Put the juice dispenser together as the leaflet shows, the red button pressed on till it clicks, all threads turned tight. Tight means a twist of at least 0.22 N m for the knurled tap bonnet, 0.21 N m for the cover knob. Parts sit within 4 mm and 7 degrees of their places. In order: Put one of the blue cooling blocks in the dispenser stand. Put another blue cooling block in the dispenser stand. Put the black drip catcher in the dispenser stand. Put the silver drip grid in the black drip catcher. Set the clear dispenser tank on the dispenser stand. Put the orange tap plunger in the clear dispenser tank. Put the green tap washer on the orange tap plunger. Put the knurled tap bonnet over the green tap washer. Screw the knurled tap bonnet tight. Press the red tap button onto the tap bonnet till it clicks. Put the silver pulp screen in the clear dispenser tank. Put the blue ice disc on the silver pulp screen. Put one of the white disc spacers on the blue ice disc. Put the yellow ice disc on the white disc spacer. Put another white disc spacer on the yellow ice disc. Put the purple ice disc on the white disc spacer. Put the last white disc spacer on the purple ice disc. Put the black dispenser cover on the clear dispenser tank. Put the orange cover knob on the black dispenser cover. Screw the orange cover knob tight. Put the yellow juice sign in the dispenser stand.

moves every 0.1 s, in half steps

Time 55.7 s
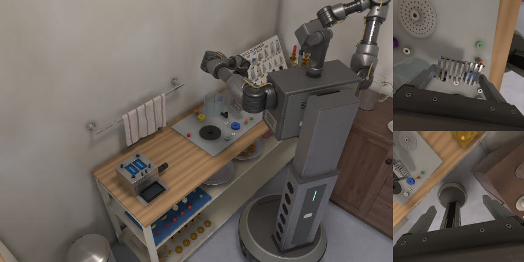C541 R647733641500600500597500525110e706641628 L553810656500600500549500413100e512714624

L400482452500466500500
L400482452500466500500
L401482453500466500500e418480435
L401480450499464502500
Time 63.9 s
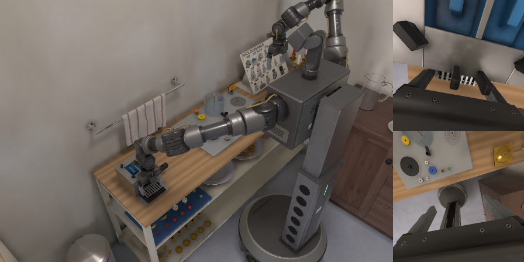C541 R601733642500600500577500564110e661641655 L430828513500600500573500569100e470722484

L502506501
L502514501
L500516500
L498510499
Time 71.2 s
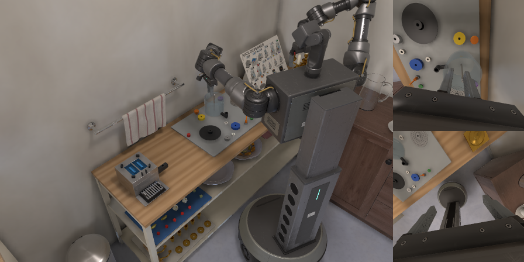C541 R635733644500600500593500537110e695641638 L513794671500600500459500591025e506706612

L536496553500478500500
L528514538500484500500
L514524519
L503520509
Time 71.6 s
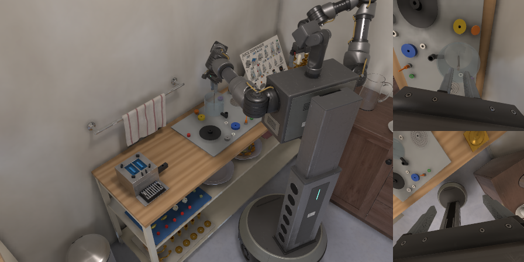C541 R635733644500600500593500537110e695641638 L518796678500600500451500587025e519710619

L499512502
hold
hold
L500500500
L500500500500498500500
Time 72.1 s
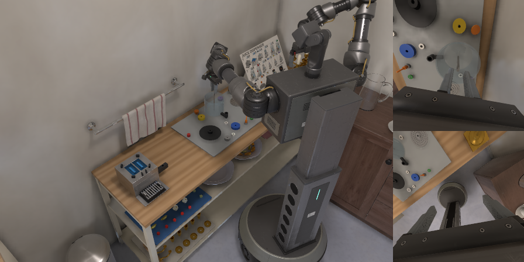C541 R635733644500600500593500537110e695641638 L518798678500600500451500587025e520711619

hold
hold
L501516498
L501532498
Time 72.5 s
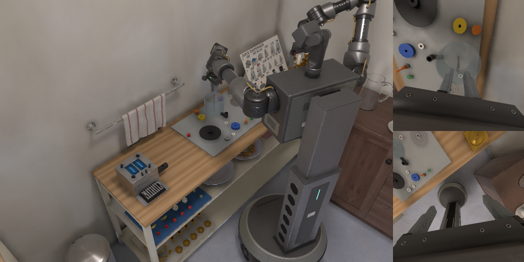C541 R635733643500600500593500537110e695641638 L519800678500600500450500587025e520712619

L501538498
L500534500
L500524500
L500516500
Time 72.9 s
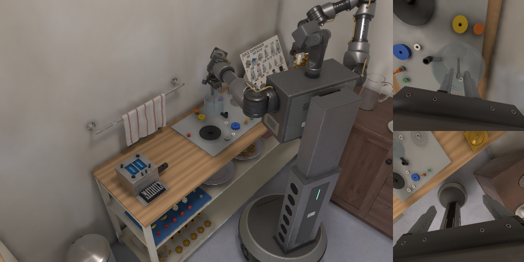C541 R635733644500600500593500537110e695641638 L518806678500600499450500587025e521717620

hold
L500502500
L500500500500498500476
hold
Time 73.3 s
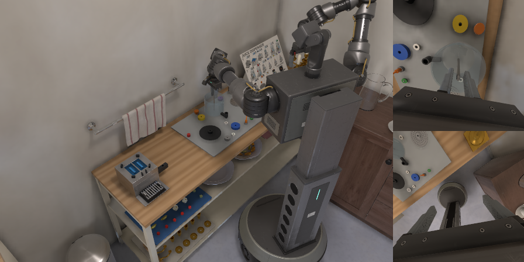C541 R635733644500600500593500537110e695641638 L519807678500600499449500586025e522718620

hold
hold
hold
hold
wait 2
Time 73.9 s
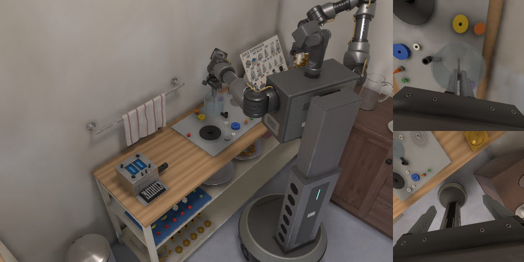C541 R635733644500600500593500537110e695641638 L519807678500600500449500586008e522718620

L498476499
L494452494
L481432478502502501500
L465428455500504500500
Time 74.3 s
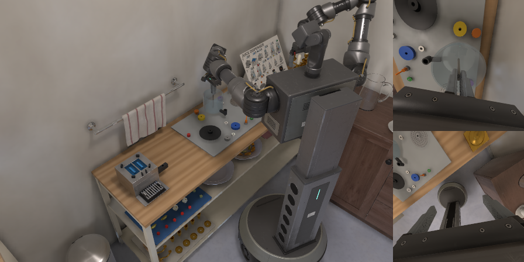C541 R635733644500600500593500537110e695641638 L516797675499600500450499587008e516712618

L446444437501504498500e404440443
L434472422499504497500e404456435
L430490414498506499500e405468426
L432492418
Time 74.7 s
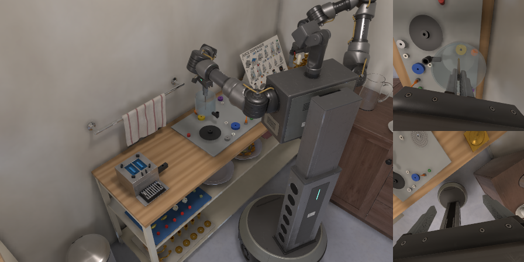C541 R634733644500600500593500537110e696641638 L502792660500600500453500589008e496702604

L433496417498504499500
L432492418500506500500
L432492418500506500500
L432494418500504500500
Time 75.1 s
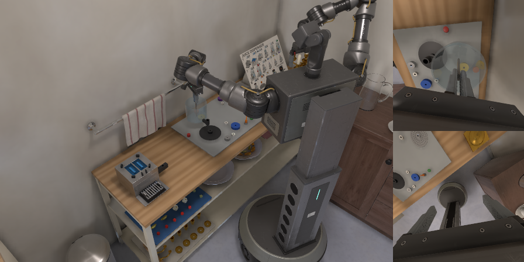C541 R635733644500600500593500537110e696641638 L488791642500600500457500590008e480700588

L438494424498504499500e454490428
L442494432498504499500e463490434
L453494444500504500500e470496444
L464494454e478496454
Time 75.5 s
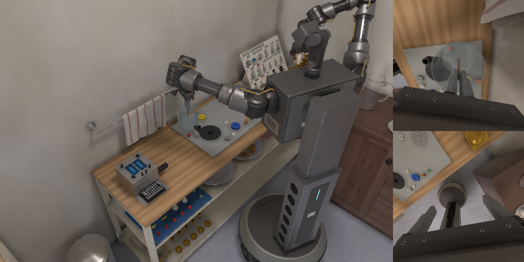C541 R634733644500600500593500537110e695641638 L476791629500600500460500591008e471699573

L475494466
L483496479
L491496492500502500500
hold
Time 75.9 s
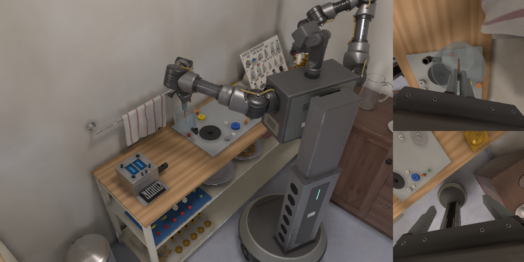C541 R634733644500600500593500537110e696641637 L472790625500600500460500592008e469699568

hold
hold
hold
B500500501
B500500510
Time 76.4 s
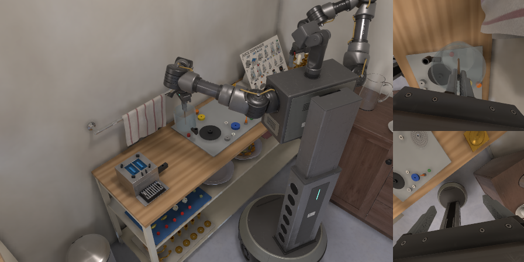C541 R634733644500600500593500537110e695641638 L472790625500600500460500592008e469699568

B500500527
R498500499 L498498496 B500500546
L496498492 B500500557
B500500559
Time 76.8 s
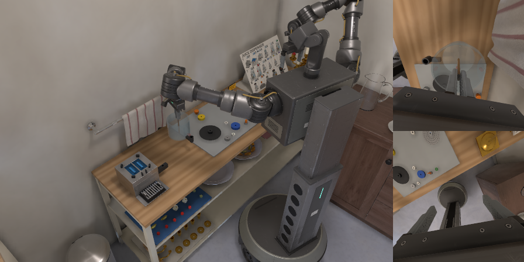C541 R619733644500600500587500549110e683641646 L462790602500600500448500585008e467699549

B500500554
B500500542
B500500525
L506494506
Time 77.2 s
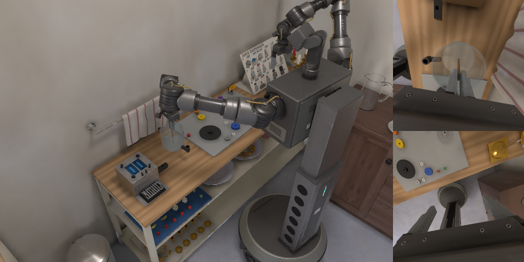C541 R608733643500600500581500558110e669641652 L456790584500600501439500579008e466699529

R505500503
hold
hold
hold
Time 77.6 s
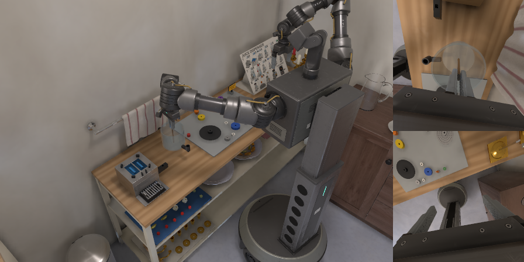C541 R609733644500600500581500558110e669641652 L456790586500600500439500579008e467699529

L498472496
L492448490
L477432473500502500500
L459432450
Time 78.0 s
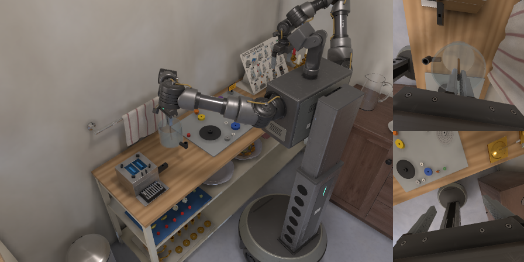C541 R609733644500600500581500558110e669641652 L454782583500600500440500580008e467695526

L442448432500502500500
L430470422500504500500
L427482419500504500500e501492448
L427484419500504500500
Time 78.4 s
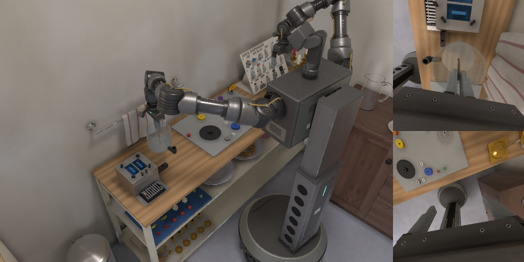C541 R608733643500600500581500558110e669641652 L440774567501600500442500581008e467692515

L430480422499504502500
L429480419499504502500
L428480418499504502500
L428482418500504500500
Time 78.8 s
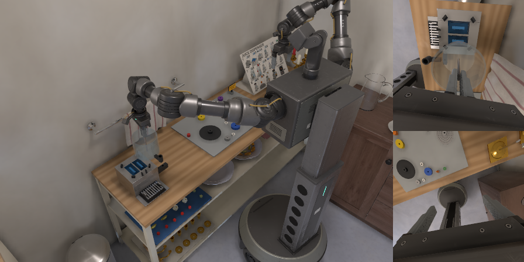C541 R609733644500600500581500558110e669641652 L422770548501600500445500583008e467692509

L434484427
L441486437499502502500
L455492453499504502500
L469498464
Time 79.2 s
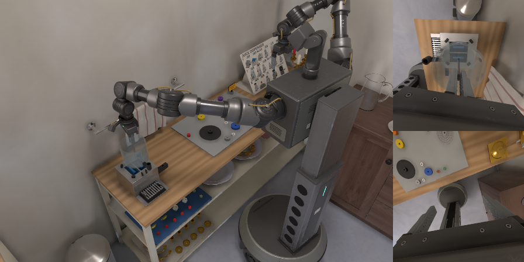C541 R608733643500600500581500558110e669641652 L411769536501600501447500585008e467693511

L482504481
L493510493
L500510500
L503508499
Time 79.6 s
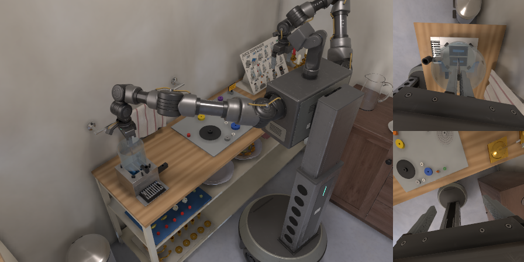C541 R608733643500600500581500558110e669641652 L409771534500600500447500585008e466695513

L504506501
L503506499
L502506501
L502506501
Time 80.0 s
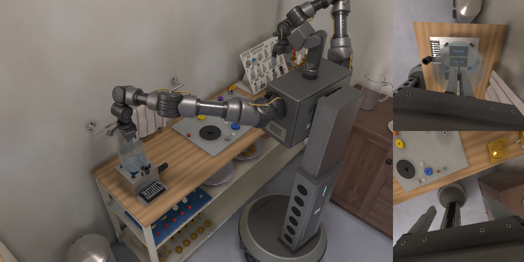C541 R608733643500600500581500558110e669641652 L409774534500600500447500585008e466696512

hold
hold
hold
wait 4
L502504501
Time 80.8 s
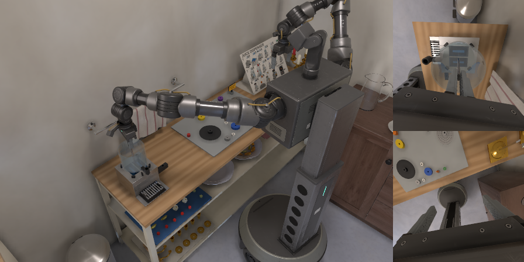C541 R608733644500600500581500558110e669641652 L409774534500600500447500585008e466696512

L502510501
L502512501
L500510500
L500508500
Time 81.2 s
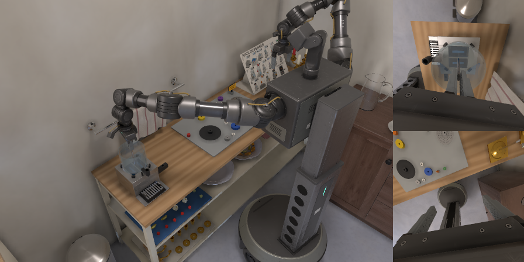C541 R608733644500600500581500558110e669641652 L409777534500600500447500585008e466698512

L503504499
L503500499
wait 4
L503496499
hold
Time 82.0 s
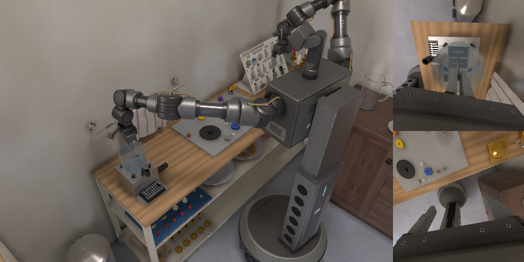C541 R608733644500600500581500558110e669641652 L409778534500600500447500585008e466698512

L503496499
hold
hold
L503506499
L503514499
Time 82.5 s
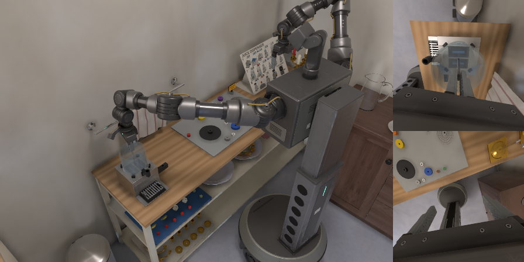C541 R608733644500600500581500558110e669641652 L410779534500600500447500585008e465698511

L501514498e501500496
L500508500
hold
hold
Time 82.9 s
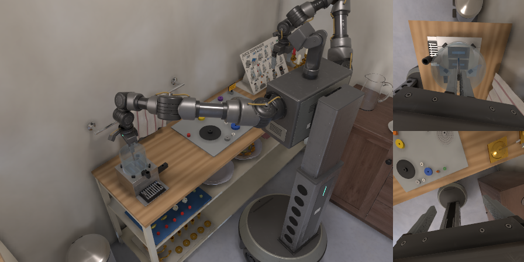C541 R609733644500600500581500558110e669641653 L410781534500600500447500585008e465699511

L502498501500500500500
hold
hold
L503500499500500500510
hold
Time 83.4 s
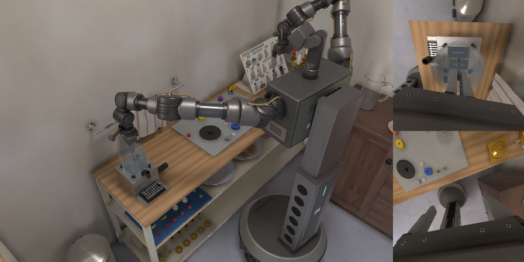C541 R609733644500600500581500558110e669641653 L410781534500600500447500585008e465699511

hold
L500500500
L498496499
L500476500
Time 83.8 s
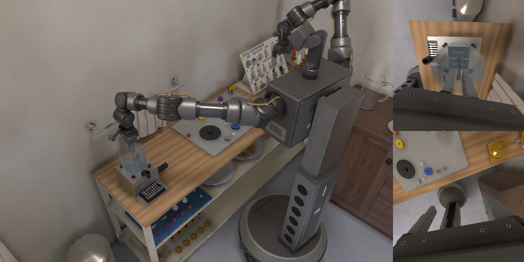C541 R609733643500600500581500558110e669641653 L410781534500600500447500585018e465699511

L503452502500502500504
L520440516500508500500
L542446531500514500500
L564478548500520500500
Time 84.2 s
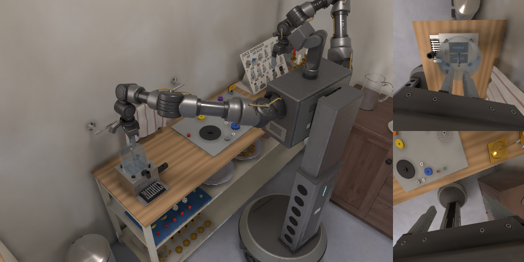C541 R609733644500600500581500558110e669641653 L414771537500600500451500587022e467693508

L577512557500526500500
L584530561500530500500
L585534564501530498500e500504493
L586534565501530498500
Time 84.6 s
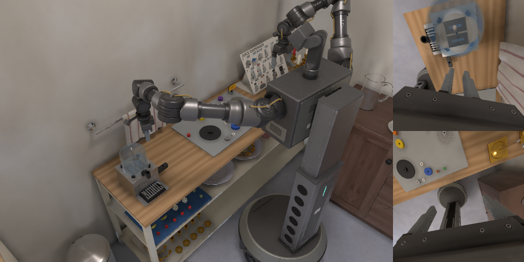C541 R608733643500600500581500558110e669641653 L431775550499600500470500595022e467693503

L586532565501530498500
L587532564501530498500
L585532564501530498500
L585534564500528500500e496500548
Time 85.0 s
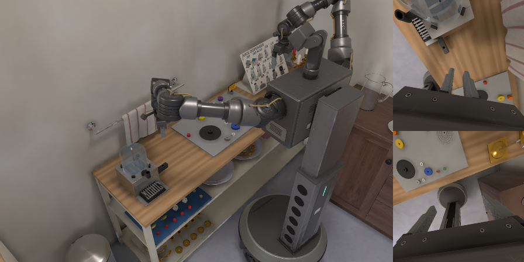C541 R609733644500600500581500558110e669641652 L449781563499600500492500600022e466694508

L586534565500528500500e498498557
L586530565501530498500e499502562
L587530564499530497500e500506568
L582530560501528498500e504506570
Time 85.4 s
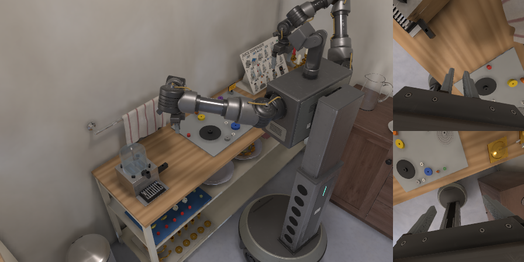C541 R609733644500600500581500558110e669641653 L467788577499600500513500599022e466694521

L576530556501526498500
L563522547500522500500
L549518538500518500500
L535512526501512498500
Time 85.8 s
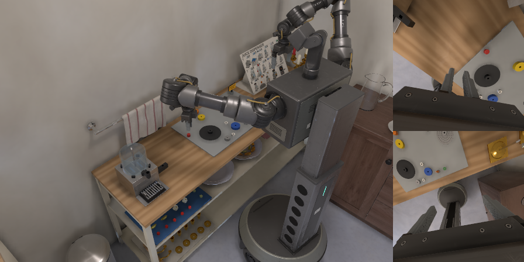C541 R609733644500600500581500558110e669641652 L481793587499600500529500596022e468696535

L522508515501508498500
L510504507
hold
hold
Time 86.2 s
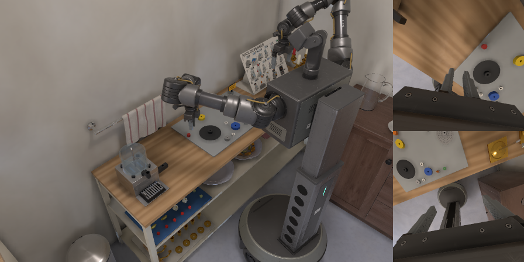C541 R609733643500600500581500558110e669641652 L483795589500600500533500594022e468697537

hold
hold
hold
L497500501
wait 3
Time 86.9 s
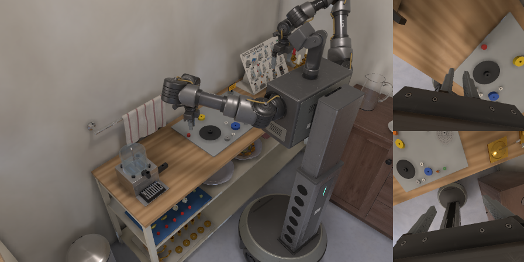C541 R609733644500600500581500558110e669641653 L483795589500600500533500594022e468697537

B500500495
B500500482
R502500501 B500500466
L503498502 B500500460
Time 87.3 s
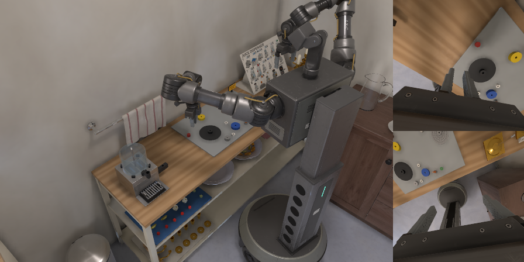C541 R615733644500600500585500553110e675641650 L486795598500600500539499592022e468697545

B500500469
B500500485
hold
L493502496
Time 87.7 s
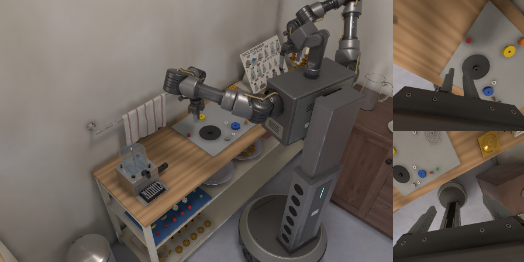C541 R620733645500600500587500549110e682641647 L490794604500600500543500590022e469697554

hold
hold
hold
hold
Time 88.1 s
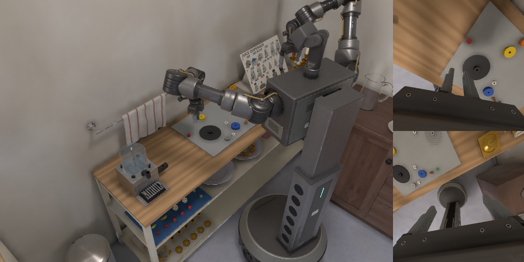C541 R620733645500600500587500549110e681641647 L489794604500600500543500590022e469697554

hold
hold
hold
L503500502
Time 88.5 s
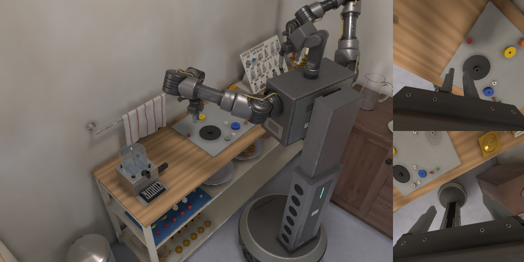C541 R620733644500600500587500549110e681641647 L489795604500600500543500590022e469697554

L522504510500504500500
L542512521500508500500
L564518531500510500500
L580522539500514500500
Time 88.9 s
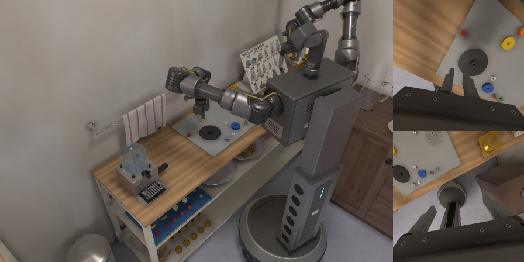C541 R620733644500600500587500549110e681641647 L499797609500600500548500588022e472698561

L589526543500516500500
L592526545500516500500e548516586
L592526545500516500500e554514585
L590524546500516500500e556518578
